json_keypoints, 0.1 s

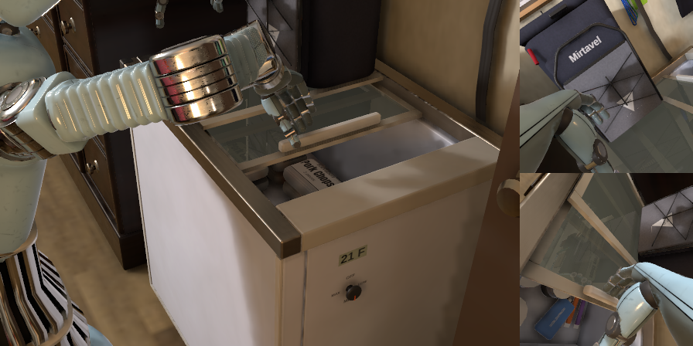R 594 -182 807, 24 -54 -81, 52 77 -36, 108, tips 16 23 127, 25 156 128, 6 157 127, -12 156 122, -28 156 103. L 552 193 922, 12 -11 -99, -98 12 -13, 108, tips 16 -23 126, 25 -155 127, 6 -155 127, -11 -156 122, -28 -156 103. Camera 11 -1092 1475, 40 71 -57, 87 -49 0
{"right": {"points": [565.8, -117.8, 903.9, 560.7, -231.8, 829.9, 627.7, -132.9, 783.8], "thumb": [15.9, 22.8, 126.5], "index": [24.8, 156.1, 127.5], "middle": [6.2, 157.4, 126.7], "ring": [-11.5, 155.9, 122.3], "little": [-28.2, 155.8, 102.9]}, "left": {"points": [537.9, 205.7, 1040.7, 489.4, 200.7, 913.8, 615.4, 185.4, 930.8], "thumb": [16.1, -22.8, 126.3], "index": [24.9, -155.2, 127.3], "middle": [6.5, -155.2, 127.3], "ring": [-11.3, -155.9, 122.4], "little": [-27.9, -155.8, 103.1]}}

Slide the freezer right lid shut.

{"right": {"points": [569.2, -167.7, 901.9, 562.0, -282.7, 829.6, 630.0, -185.5, 781.6], "thumb": [16.1, 23.1, 125.7], "index": [24.4, 154.5, 128.4], "middle": [6.5, 152.0, 128.5], "ring": [-11.5, 156.1, 122.3], "little": [-28.3, 156.0, 103.3]}, "left": {"points": [537.9, 205.3, 1040.6, 489.4, 200.5, 913.6, 615.3, 185.4, 930.6]}}
